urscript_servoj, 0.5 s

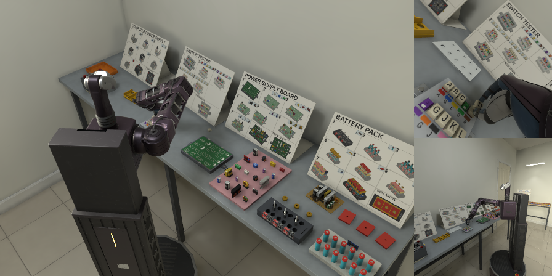R joints 100 13 -121 91 64 -78 121, 557 -37 62, 1 -1 -100, 83 -56 1, 5, tips 12 27 104, 13 52 105, 5 37 60, -8 34 54, -18 33 48. Torso joints 590. Base. Camera -971 -541 1210, 76 13 -64, 12 -99 -6
servoj([1.7404, 0.2206, -2.1048, 1.5942, 1.1087, -1.3664, 2.1083])
rq_move(239)
set_thumb([0.012, 0.027, 0.104])
set_index([0.013, 0.052, 0.105])
set_middle([0.005, 0.037, 0.060])
set_ring([-0.008, 0.034, 0.054])
set_little([-0.018, 0.033, 0.048])
set_torso([0.590])
set_base([0.000, 0.000, 0.0000])

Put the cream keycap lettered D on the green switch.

servoj([1.7525, 0.1128, -2.1732, 1.4738, 1.2069, -1.3425, 2.1752])
rq_move(247)
set_thumb([0.012, 0.029, 0.105])
set_index([0.013, 0.051, 0.104])
set_ring([-0.008, 0.034, 0.053])
set_little([-0.018, 0.033, 0.049])
set_base([0.000, 0.000, 0.0003])
